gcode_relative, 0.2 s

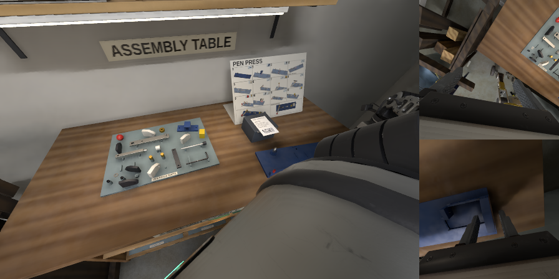R 21 -776 887, 0 0 -100, -46 -89 0, 42. L 436 362 1251, 0 0 -100, 0 -100 0, 110. Base. Head -38 48. Camera 102 -49 1348, 53 -41 -74, -62 -79 0

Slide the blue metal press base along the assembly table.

T1 G91 G1 X0.0 Y-0.1 Z-2.6
